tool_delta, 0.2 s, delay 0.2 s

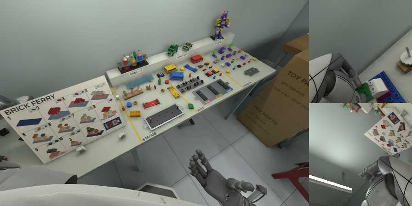R 165 368 75, -25 -95 17, -75 31 59, 104, tips 9 -10 133, 25 112 135, 7 113 135, -11 113 131. L -674 648 442, -1 100 3, 37 3 -93, 6, tips 17 -35 121, 19 -67 122, 7 -49 69, -11 -46 61. Base. Camera 701, 0 79 61, 100 0 0

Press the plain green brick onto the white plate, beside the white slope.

R501504502500500500500t500500500i500500500m500500500r500500500 L499500498499500500502t500502500i500499500m500501502r500500502 B500500500
